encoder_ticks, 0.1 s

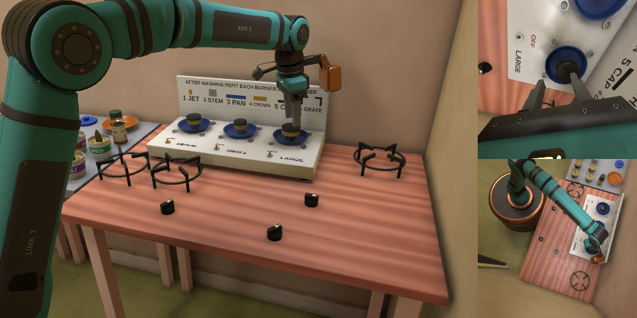R joints 4 19 82 -3 73 34, 868 -73 128, 8 -6 -99, 62 79 0, 50. Camera 45 -569 522, 67 56 -48, 63 -77 -2
2097,2270,2980,2011,2884,2440,50

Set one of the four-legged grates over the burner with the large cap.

2150,2281,2963,2007,2846,2303,50
